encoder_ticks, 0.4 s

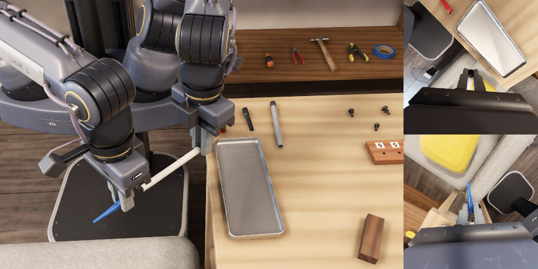R joints -33 66 22 49 -34 84 -81, 504 163 106, 0 0 -100, -71 -71 0, 13. L joints 13 8 8 113 -25 59 -37, 375 291 104, 0 0 -100, 71 71 0, 13. Torso joints 428. Camera 914 294 647, -72 0 -69, -1 100 1
1673,2803,2299,2606,1657,2999,1126,13,2194,2142,2133,3339,1767,2715,1623,13,428

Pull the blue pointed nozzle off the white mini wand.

1673,2803,2299,2606,1657,3000,1126,0,2215,2142,2115,3334,1770,2705,1617,0,428
